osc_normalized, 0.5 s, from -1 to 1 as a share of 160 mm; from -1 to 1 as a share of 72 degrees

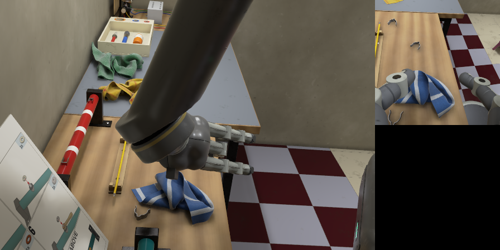R 477 -91 147, 11 -79 -61, -97 -22 12, 70, tips 0 -48 176, 30 116 164, 0 45 178, -30 116 164. Base. Camera 235 560 586, 31 -82 -48, -91 -40 9

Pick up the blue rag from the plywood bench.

[0.047, -0.044, -0.347, 0.000, 0.000, 0.000, 0.09, 0.000, 0.000, 0.000, 0.000, 0.012, -0.005, 0.000, 0.000, 0.000, 0.000, 0.012, -0.005, 0.000, 0.000, 0.000]
